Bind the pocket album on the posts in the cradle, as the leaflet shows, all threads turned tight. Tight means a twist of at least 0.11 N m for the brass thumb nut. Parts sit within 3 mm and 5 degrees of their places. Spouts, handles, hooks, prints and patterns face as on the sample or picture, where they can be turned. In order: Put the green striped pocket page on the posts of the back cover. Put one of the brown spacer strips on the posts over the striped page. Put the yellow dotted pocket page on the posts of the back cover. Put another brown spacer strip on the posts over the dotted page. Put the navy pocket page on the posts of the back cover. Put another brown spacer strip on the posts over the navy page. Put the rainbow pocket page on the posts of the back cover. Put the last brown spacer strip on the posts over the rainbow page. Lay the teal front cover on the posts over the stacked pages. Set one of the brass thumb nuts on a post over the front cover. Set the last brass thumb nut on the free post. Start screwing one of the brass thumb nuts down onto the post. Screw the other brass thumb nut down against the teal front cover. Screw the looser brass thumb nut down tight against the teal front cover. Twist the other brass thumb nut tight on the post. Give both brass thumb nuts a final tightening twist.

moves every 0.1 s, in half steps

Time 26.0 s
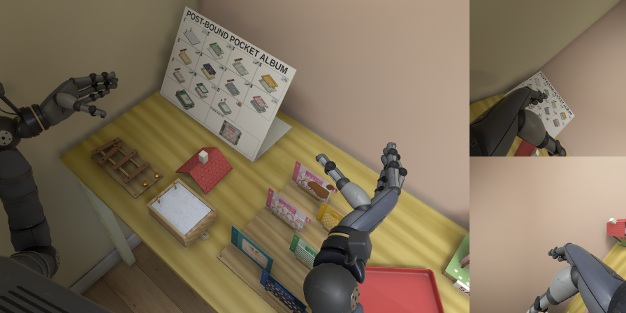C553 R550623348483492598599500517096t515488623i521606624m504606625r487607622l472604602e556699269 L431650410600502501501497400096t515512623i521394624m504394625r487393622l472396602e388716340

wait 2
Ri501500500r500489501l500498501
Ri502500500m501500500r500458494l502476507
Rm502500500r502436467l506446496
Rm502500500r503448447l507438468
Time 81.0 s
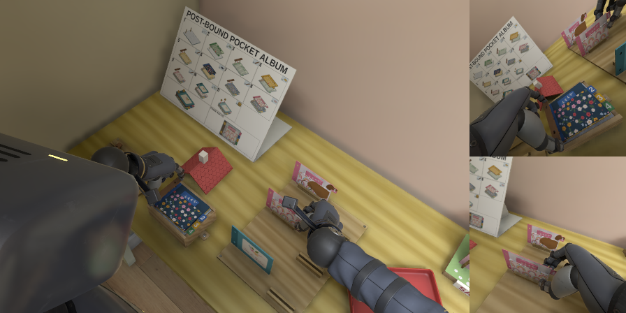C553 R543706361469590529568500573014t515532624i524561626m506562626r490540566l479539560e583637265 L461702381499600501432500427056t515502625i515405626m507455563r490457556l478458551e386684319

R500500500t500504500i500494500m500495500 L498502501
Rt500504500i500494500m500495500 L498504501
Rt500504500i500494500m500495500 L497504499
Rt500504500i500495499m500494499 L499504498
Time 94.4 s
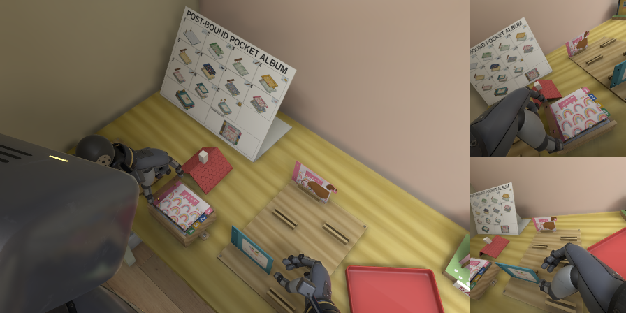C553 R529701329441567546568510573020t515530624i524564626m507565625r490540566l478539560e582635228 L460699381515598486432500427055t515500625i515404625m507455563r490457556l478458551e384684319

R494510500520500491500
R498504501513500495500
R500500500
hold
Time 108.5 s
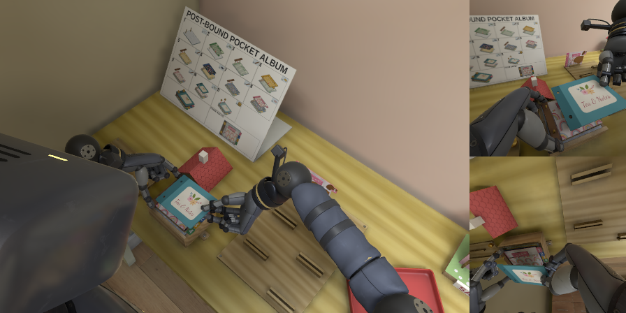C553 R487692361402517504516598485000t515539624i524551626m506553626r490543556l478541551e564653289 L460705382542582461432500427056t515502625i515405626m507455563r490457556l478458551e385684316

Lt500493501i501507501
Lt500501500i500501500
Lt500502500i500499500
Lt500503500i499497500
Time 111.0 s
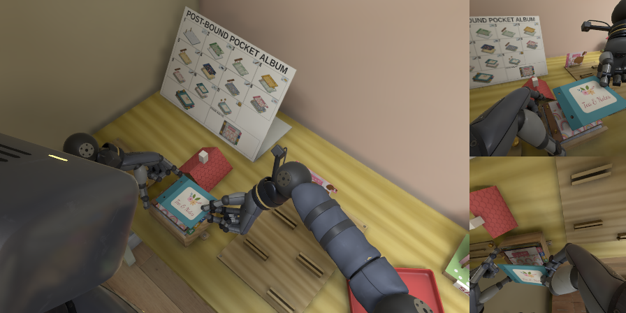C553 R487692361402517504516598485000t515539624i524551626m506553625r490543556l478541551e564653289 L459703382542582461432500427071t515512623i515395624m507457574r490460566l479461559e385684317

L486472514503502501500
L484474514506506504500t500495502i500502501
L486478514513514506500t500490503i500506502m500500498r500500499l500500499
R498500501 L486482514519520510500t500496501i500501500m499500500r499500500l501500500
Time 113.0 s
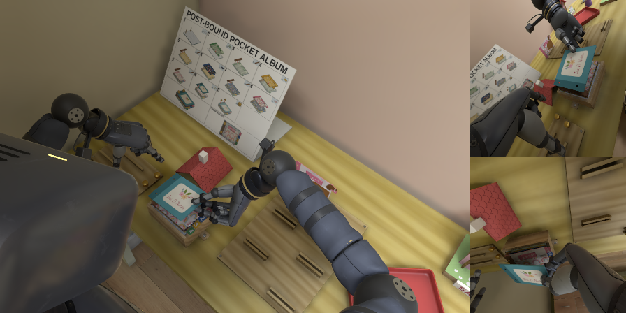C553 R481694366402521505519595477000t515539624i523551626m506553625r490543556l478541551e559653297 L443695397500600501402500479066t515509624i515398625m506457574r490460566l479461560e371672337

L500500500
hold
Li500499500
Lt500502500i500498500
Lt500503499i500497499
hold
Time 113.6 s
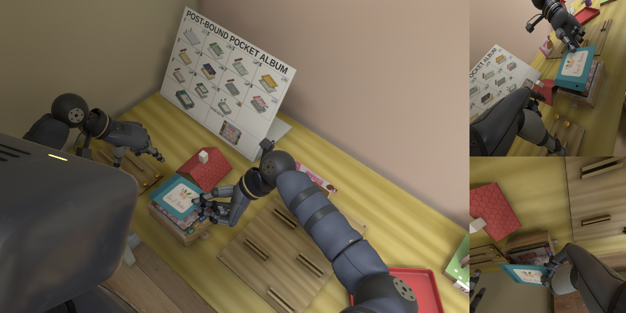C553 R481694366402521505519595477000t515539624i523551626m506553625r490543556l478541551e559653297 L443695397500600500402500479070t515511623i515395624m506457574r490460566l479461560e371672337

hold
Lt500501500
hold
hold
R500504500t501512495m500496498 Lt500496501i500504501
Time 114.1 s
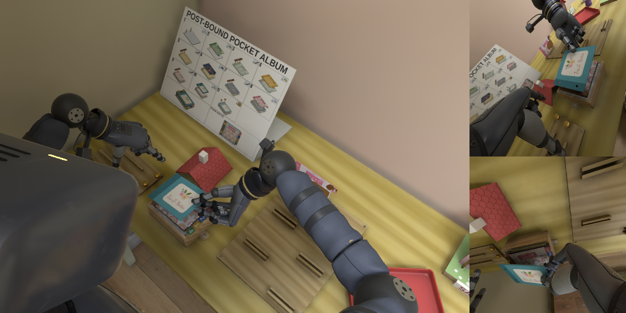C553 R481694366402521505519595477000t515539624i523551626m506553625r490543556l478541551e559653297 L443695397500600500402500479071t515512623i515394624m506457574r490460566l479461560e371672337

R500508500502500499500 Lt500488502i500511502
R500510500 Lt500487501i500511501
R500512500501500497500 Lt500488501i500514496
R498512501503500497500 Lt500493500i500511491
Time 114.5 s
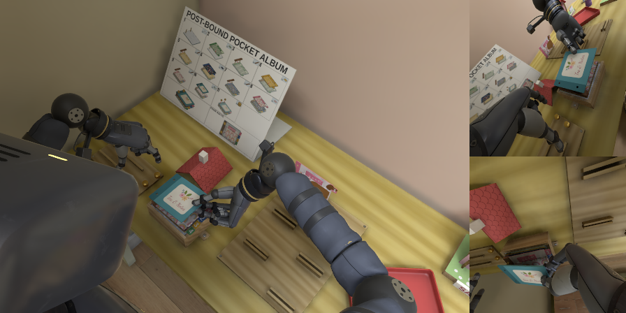C553 R481696366403522505520595478000t514538623i523551626m506553625r490543556l478541551e558653297 L443695397500600500402500479052t515500626i515408625m506457574r490460566l479461560e371672337

R498510501 L500502500i501513483
R500508500 L500514500t500500497i501511486
R502506499 L500528500t500496494i501510491
R502504499 L500544500t500490487i501510498
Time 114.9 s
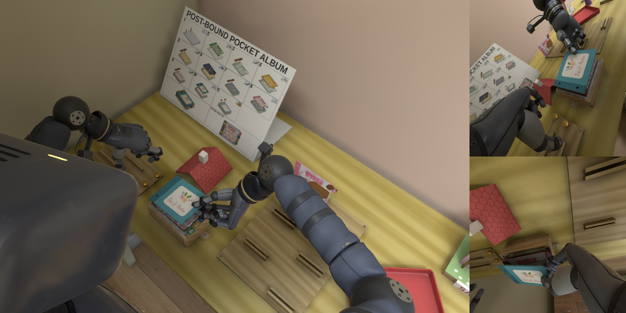C553 R481698366403522505521595479000t514538623i523551626m506553625r490543556l478541551e558654297 L443697397500600500402500479041t515496624i516423609m506457574r490460566l479461560e371672336

R501502502 L500554500t501489484i501505500
Re501494504 L499558498t501490487i501504500
R498500501 L500558500t501491493
R499502498 L500548500t501491498
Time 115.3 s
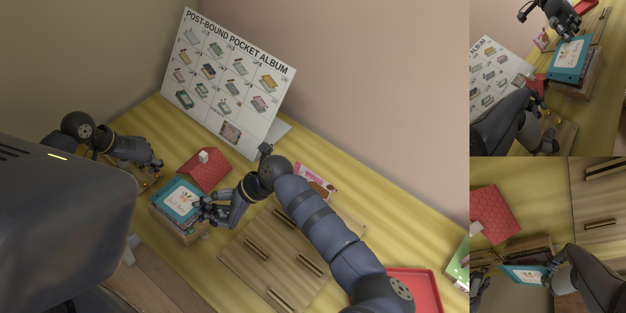C553 R481698366403522505521595479000t514538623i523550626m506553625r490543556l478541551e558653297 L443711397500600500402500479023t516482607i517430608m506457574r490460566l479461560e372674332

L499536498t500500499i500503499r500500499l500500499
R501502497 L499520498t499500499i500505498m500500498r500500498l500500498
Lt500499499i499500500m500499500r500500499l501500500
R500502500 Li500498501r500500501
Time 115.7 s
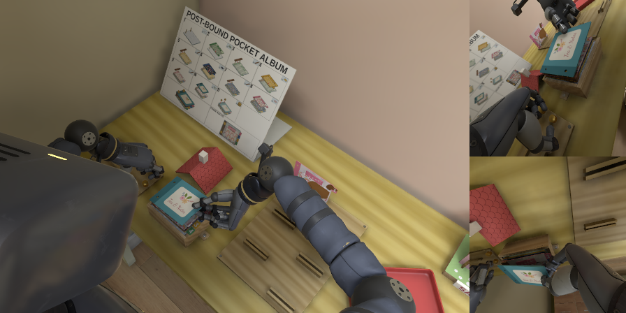C553 R481699366403522505521595479000t514538623i523550626m506553625r490543556l478541551e558654297 L443716397500600500402500479018t516479606i518434607m506457573r490460565l478461559e373675331

R501502502 Lt501499500i500498501m500500501r500500501
Lt500498499i500502499m500500499r500500499l500500499
R500500500 Lt500498500i500499500m500501500r499500500l499500500
R499500498 Li500499500r500500501l499500500
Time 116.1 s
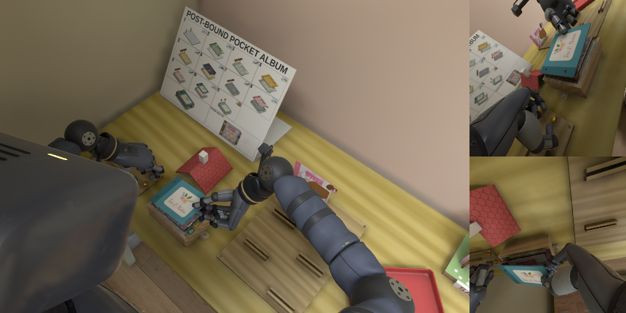C553 R481699366403522505521595479000t514538623i523550626m506553625r490543556l478541551e558654297 L443716397500600500402500479016t517475606i517432607m506457574r490460565l478461559e373675331

Lm500500501r500500501l500500501
hold
R500500500 Ll501500500
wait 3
R497500499
hold
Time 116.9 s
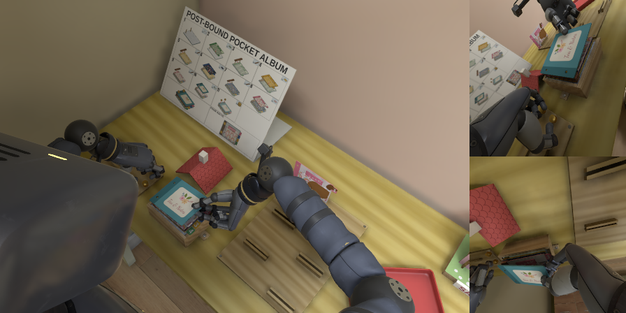C553 R481699366403522505521595479000t514538623i523550626m506553625r490543556l478541551e558654297 L443716397500600500402500479015t517475606i517431607m506456574r490460566l479461560e373675331

R500500500497500499500
hold
hold
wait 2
R500498500t501506498i500496498m500498499 L500504500t500499500i500501500
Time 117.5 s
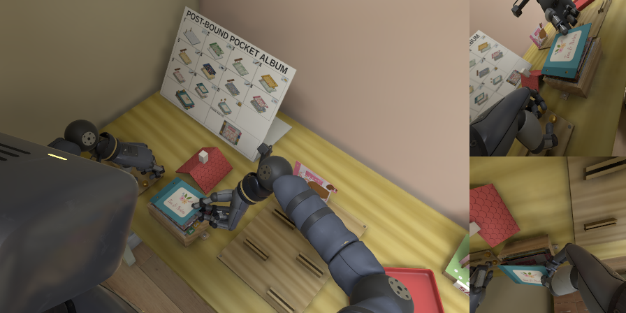C553 R481699366403523505521595478000t514538623i523550626m506553625r490543556l478541551e558654297 L443716397500600500402500479015t517475606i517431607m506456574r490460566l479461560e373675331

Rt500501500i500499500m500499500 L500510500t500496499i500504499m500500498r500500498l500499498
R500498500t500499500i500502500m500502500 L500516500t500499500i500501500m499500500r500500499l500499500
Rt500498500i500503500m500503500 L500520500t500497499i500503499m500500498r500500498l500500499
R503498497t500497500i500504500m500504500 L500520500t500501500i500500501m500500501r500500501l500501501
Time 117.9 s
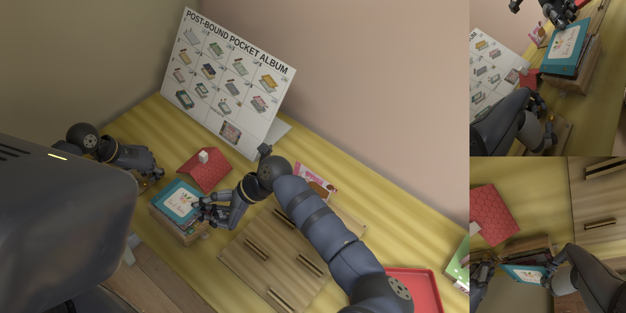C553 R481699366403523505521595478001t514536624i523551626m506554625r490543556l478541551e558654297 L443718397500600500402500479012t517472606i517433607m506456573r490460565l479460559e373676330

R508500493t500493500i500513500m500508500r500499502l500499501 L500516500t500498500i500503500m500500499r500500499l500500499
R511502490t501493500i501516499m500507500r500496504l501498505 L500510500t500501501i500500501m500500501r500500501l500500501
R512504487t501496500i500510498r500499505l500499504 L502506499t501498500i501503499m500500499r500500499l501500499
R514506486t501500500i501504499r500499503l500499503 Lt501496501i501505501m500500501r500500501l501500501
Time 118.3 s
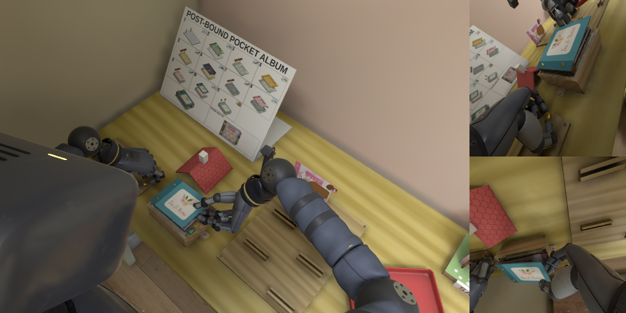C553 R483699364403523505521595478018t515529624i523563625m506562625r490540559l478540554e560654295 L443721397500600500402500479011t517472606i518435608m506457573r490460565l478461559e374676330

R514506486t500505500i501497500m500497500r500500507l501499505 Li500505500m500500501
R512496487501498497500i501497500l501499505 L500500500i500504501l500500501
R510486488505498496500t500504500i500496500 Li500503500
R506486494514496491500t500501500i499500500m500499500r500500501 Lt500500499i501502499
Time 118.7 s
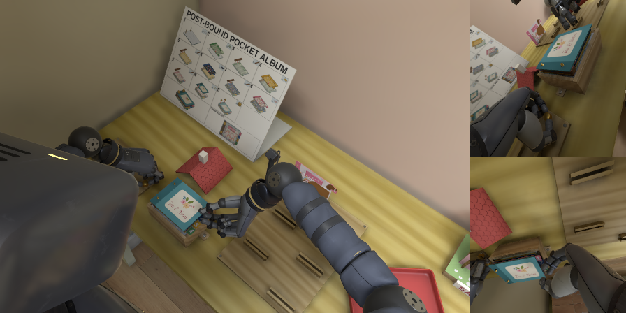C553 R486699361403525505523595479011t515534624i524561625m506559625r490540566l479539559e562653292 L443722397500600500402500479005t518468607i518439608m506457574r490460566l479461560e374676330

R497488499522492486500t500505499i499498500m500498499r500500499l500501499 Lt500498498i501504498m500500497r500500497l500500498
R492490503528490483500t500499500i500501500m500499500r500499500l500501500 Lt500496497i501505497l501500497
R491492503530490483500t500504499i500498499m500498499r500500499l500500499 Lt501495498i501506498m500500497r500500497
R492494501529490481500t500499501i500498501m500500501r500500501l500500501 L500494500m500500497r500500497l501499497
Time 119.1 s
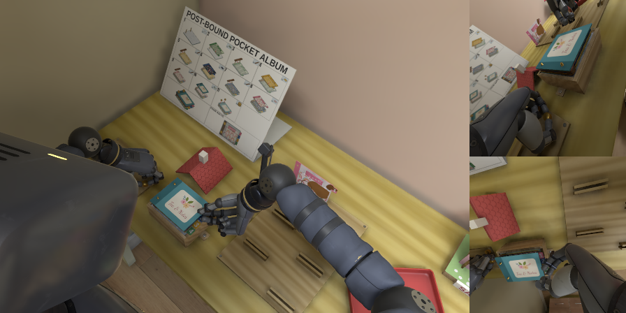C553 R485697362406535504535594500008t515535624i523560625m506558625r490540566l478539559e565651292 L443722397500600500402500479004t518468606i519440608m506457571r490460563l479461557e374676330

R492494501529490481500t500502500i500499500m500499500r500501500l501500500 L500488500m500500497r500500497
R490494502527490482500t501505498i500498499m500498499r500500498l501500498e508488504 L502482499t500495498m500500497l500500498e502502499
R490496502527490482500t500499500i500499500m500501500r500500501l501500500e506488504 L505478496500498500500t499496498m500500497r500500497l500500498
R490496502529490481500i500500501r500500501l500500501 L520472491500492500500t499498499i500504498m500500497l500500498
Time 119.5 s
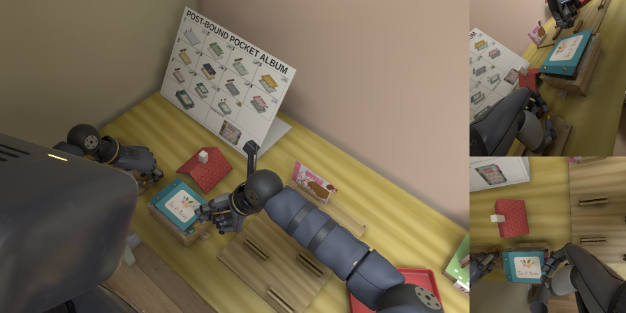C553 R483696362412547506547585522003t516539623i523558624m506556624r490540565l479539558e566649292 L443718397500600500402500479003t518467606i519440608m506457567r490460560l479460554e374676330

R490496502529490481500 L535466485500488500500t500499499i500503498m500499498r500499499l500499499
R489496500528490483500 L542464481500488500500m500499500r500498500
R488496502528490483500 L542464481500490500500
R487498500529490481500 L540464481500490500500m500500502r499499501l500500501
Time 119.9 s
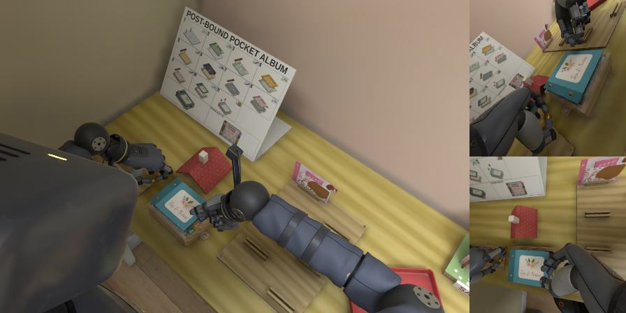C553 R481696362418557511555571544008t515535624i523558626m506558625r490540566l479539560e566649292 L451711393500600501404500470004t518467606i518440608m506456566r490459559l479459553e377678329

R487498500529490481500 L540464481500490500500
R489500500529490481500e496506501 L542466481500488500500
R489500500527490482500e496506501 L544470482500488500500
R490500502528490483500e493510498 L541482483500488500500
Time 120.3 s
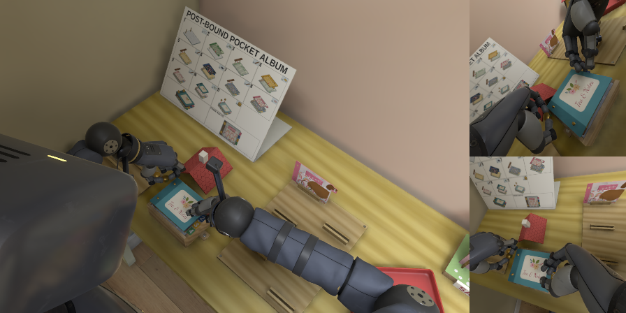C553 R479696363425564517559554560008t515535624i523558626m506558625r490540566l479539560e565651292 L459704389500600501407501463004t518467606i518440608m506456567r490458560l478459554e384681330

R490502502530490483500e492514495 L531494487500490500500
R487502498529490481500e492516495 L516498492
R487500500529490481500e492516495
R489502500530490483500e491516493
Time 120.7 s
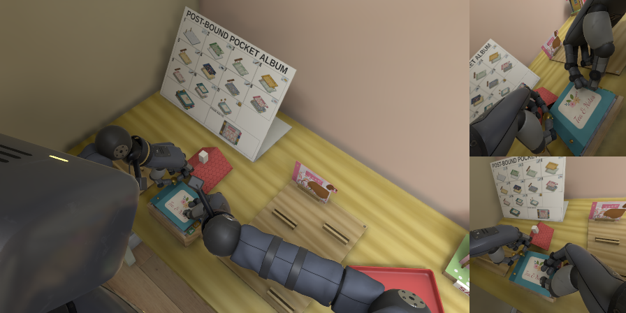C553 R477697363434570527560528575008t515535624i523558626m506558625r490540566l479539560e563654291 L465703387500600501409500458004t518467606i518440608m506456567r490458560l478459554e387682329

R491504499528490483500
R494504500526492484500
R493506498524492485500
R496510499517494489500
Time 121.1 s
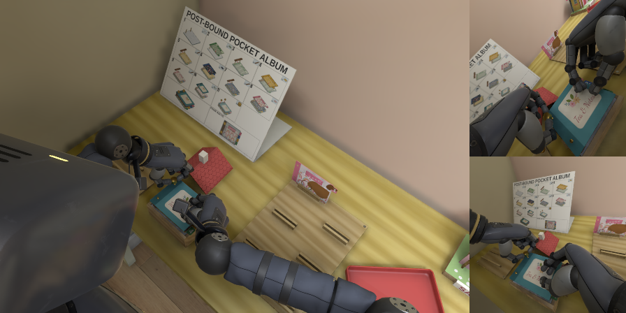C553 R475698364440571537556505583008t515535624i523558626m506558625r490540566l479539560e561657289 L465703387500600501409500458004t518467606i518440608m506456567r490458560l478459554e387682329

R497514499509498495500
R500514500
R500512500
R500512500500500500500
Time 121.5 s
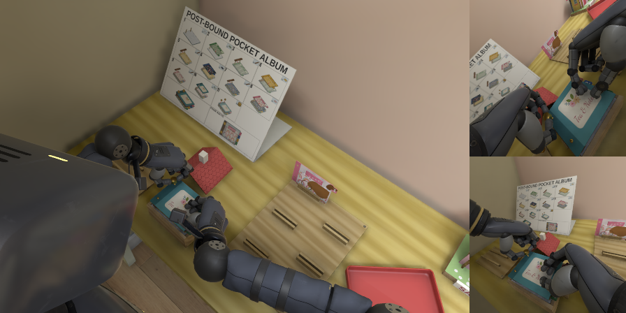C553 R475700364441571539555500583008t515535624i523558626m506558625r490540566l479539560e560659287 L465703387500600501409500458004t518467606i518440608m506456567r490458560l478459554e387682329

R500510500
hold
Rm500501501
Rm500501502
hold
L500500500
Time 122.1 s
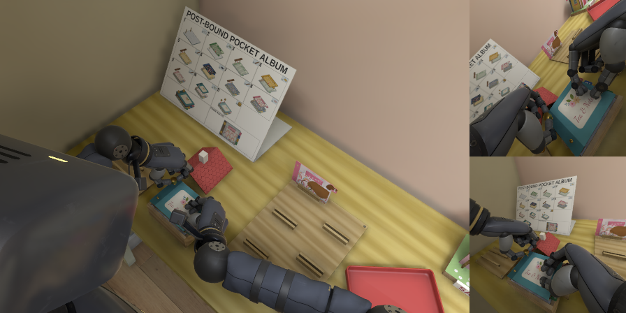C553 R475701364441571540555499583007t515535624i523558626m507557625r490540566l479539560e560660287 L465703387500600501409500458004t518467606i518440608m506456567r490458560l478459554e387682329

L500504500
Rm500502502 L500508500
Rm499503502 L502510499
L502508499
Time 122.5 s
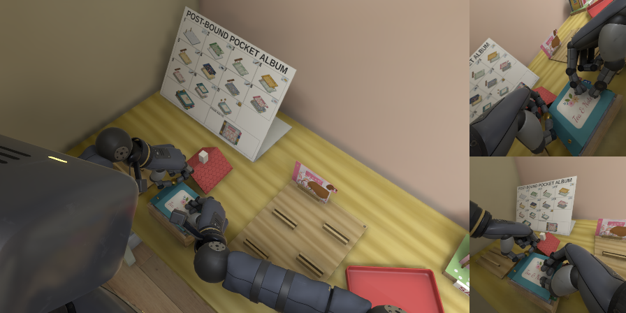C553 R475701364441571540555499583007t515535624i523558626m506557625r490540566l479539560e560660287 L465704387500600501409500458004t518467606i518440608m506456567r490458560l478459554e387682328

L500506500t499500500i501504498
L498504501
Rm500504502 L498504501500502500500
L500504500500508500500
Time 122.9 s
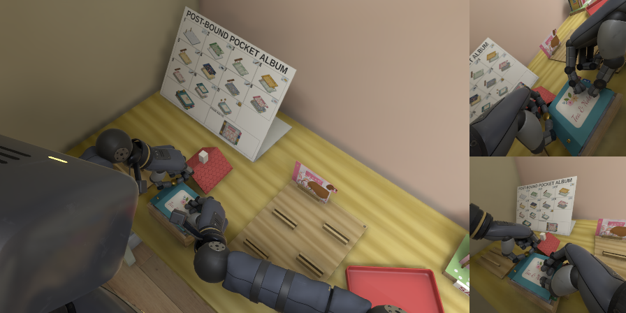C553 R475701364441571540555499583008t515535624i523558626m506557625r490540566l479539560e560660287 L465705387500600501409500459005t517468607i519440608m506456567r490458560l478459554e387682328

L500504500500516500500
L500502500500522500500t500498499
Rm500504502 L501502502498526501500
L501502502498530501500i500505498
